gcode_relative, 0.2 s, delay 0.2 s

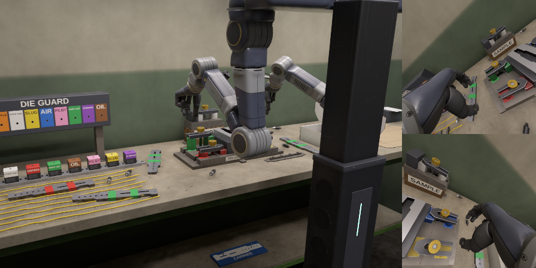R 494 -170 188, 7 -1 -100, 96 -28 7, 50, tips 15 15 124, 24 79 125, 6 80 126, -10 40 64, -22 39 59. L 430 221 216, 15 0 -99, -99 0 -15, 50, tips 15 -14 124, 23 -79 125, 7 -80 125, -10 -40 66, -21 -39 60. Base. Camera -778 804 518, 85 -45 -27, -46 -89 1

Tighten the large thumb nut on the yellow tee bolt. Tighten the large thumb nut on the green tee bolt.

T1 G91 G1 X-19.3 Y-16.0 Z10.1 A-0.2 B-1.8 C5.0 S50.0
T2 G91 G1 X0.1 Y0.3 Z-0.1 A0.0 B0.0 C0.0 S50.6
